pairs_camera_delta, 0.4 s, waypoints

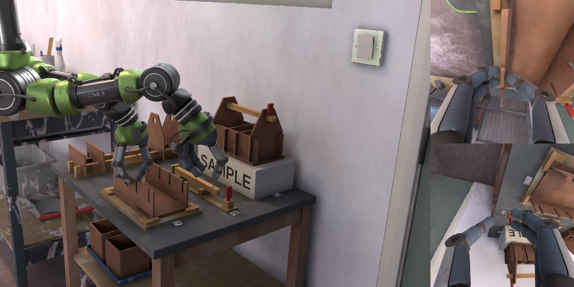R -20 62 1076, 17 80 57, -84 -18 50, 28, tips 0 -23 145, 12 22 147, -12 22 147. L -218 91 1227, 1 100 1, 82 -1 57, 10, tips 0 15 144, 12 -12 146, -12 -12 147. Base. Camera 553, 3 -95 -30

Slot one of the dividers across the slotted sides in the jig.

R: position x=-60 y=-35 z=+104 rotation rx=-2.9 ry=-16.4 rz=-3.2 grip=-1 thumb thumb_x=+0 thumb_y=+0 thumb_z=+1 index index_x=+0 index_y=+1 index_z=-1 middle middle_x=+0 middle_y=+1 middle_z=-1 | L: position x=-38 y=-77 z=+39 rotation rx=+0.2 ry=-0.1 rz=+0.3 grip=+30 thumb thumb_x=+0 thumb_y=+14 thumb_z=+1 index index_x=+0 index_y=-15 index_z=+1 middle middle_x=+0 middle_y=-16 middle_z=+0 | base forward=+0 left=+0 turn_left=+0.0
